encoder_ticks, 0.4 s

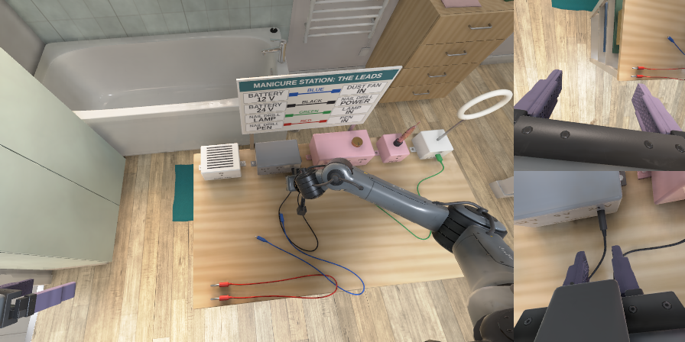R joints 21 44 -48 100 -47 -59 110, 470 -255 929, 40 -9 -91, -22 -98 0, 34. L joints 105 97 -98 134 -79 11 -72, 328 375 1215, 16 -28 -95, -37 -91 20, 94. Torso joints 697. Base. Head -19 66. Camera 216 -20 1727, 39 -13 -91, -33 -94 0
2285,2546,1499,3184,1514,1381,3300,34,3245,3154,938,3570,1144,2172,1231,94,697,0,0,2048,1830,2798

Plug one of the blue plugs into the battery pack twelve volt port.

2222,2558,1426,3331,1560,1270,3348,34,3246,3154,940,3570,1142,2173,1232,94,696,0,0,2048,1830,2799
